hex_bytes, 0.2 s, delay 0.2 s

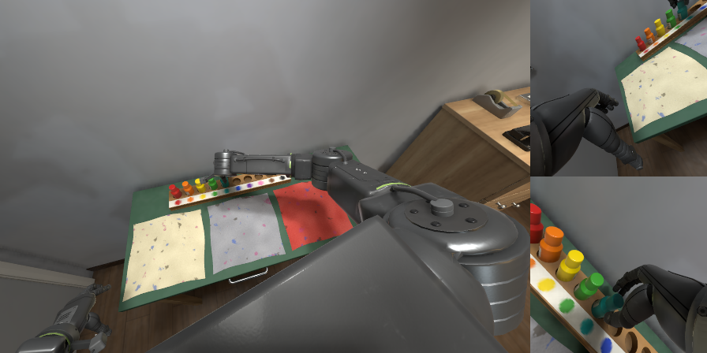R -165 619 435, 0 100 -1, -41 1 91, 35, tips 12 15 105, 20 63 106, 6 63 105, -8 34 55, -18 33 49. L -382 564 4, 0 100 0, 47 0 -88, 81, tips 13 10 103, 18 -89 104, 3 -90 105, -11 -90 102, -24 -88 86. Base. Head -28 55. Camera 1501, 0 82 57, 100 0 0

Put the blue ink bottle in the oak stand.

7DF7EB6F78008008008558097E87FA8008127F4800813800800800800800800800800800800800800800000800800800800800800800800800800800800800800800800800800800800
